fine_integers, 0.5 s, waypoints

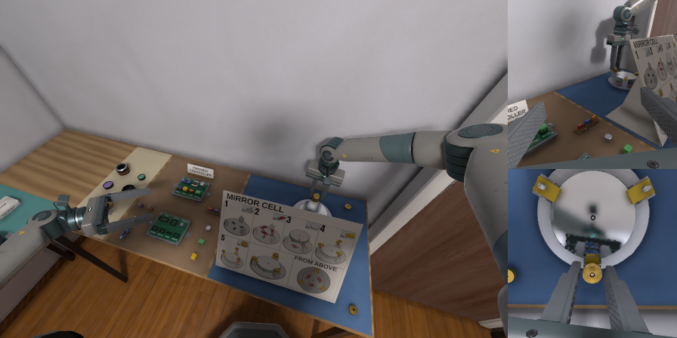R 662 -234 836, 0 0 -100, 38 92 0, 32. L 503 378 971, 43 -89 -16, -86 -46 22, 128. Base. Camera 134 5 1570, 67 3 -74, 5 -100 0
66224,-23355,83581,6124,30795,-19,3244,50280,37832,97118,17355,-8306,12787,12800,0,0,0

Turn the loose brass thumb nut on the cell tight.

66212,-23405,83489,-4049,31171,-19,253,50295,37869,97095,17367,-8310,12780,12800,1,2,3
